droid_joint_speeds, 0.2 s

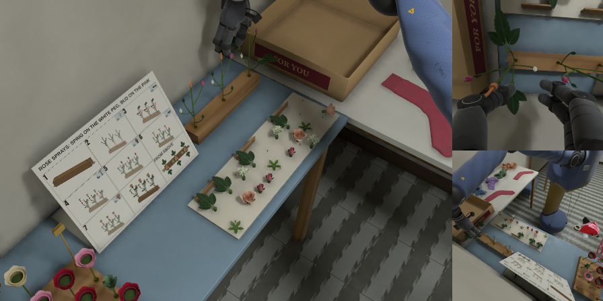R joints 4 111 -45 52 -65 41 20, 287 -1193 181, 5 -5 -100, 84 54 1, 44, tips 0 -35 177, 15 33 178, -15 32 178. Torso joints 622. Base. Camera 730 -60 1183, -22 -58 -78, -94 35 0

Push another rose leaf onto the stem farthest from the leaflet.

[0.00, 0.02, 0.00, 0.00, -0.01, 0.02, -0.01, 0.70, 0.000, 0.000, 0.000, 0.000, 0.000, 0.000, 0.000, 0.000, 0.000, 0.000, 0.000, 0.000, 0.00]
